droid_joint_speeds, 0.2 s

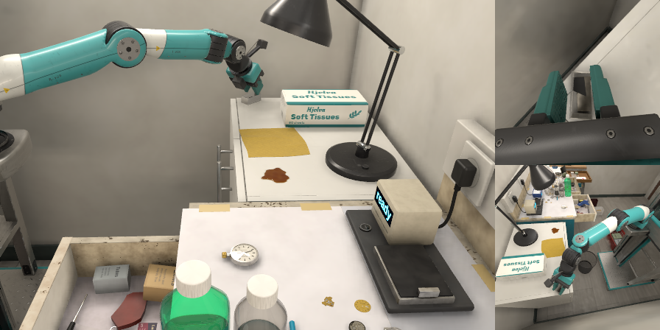R joints -27 70 36 -19 35 -9, 869 307 846, 39 50 -77, 79 -61 1, 30. Torso joints 558. Camera 759 -980 1318, 7 86 -51, 100 -6 3

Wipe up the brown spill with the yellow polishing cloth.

[0.00, 0.00, 0.00, 0.00, 0.00, 0.00, 0.68, 0.000]
